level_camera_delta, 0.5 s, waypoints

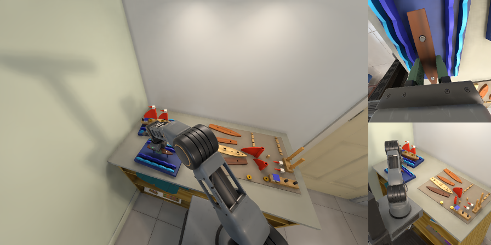R -148 658 413, 0 100 0, 34 0 94, 29. Base. Camera 1555, 0 71 70, 100 0 0

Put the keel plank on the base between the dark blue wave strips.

R500535500500500500471 B500500500
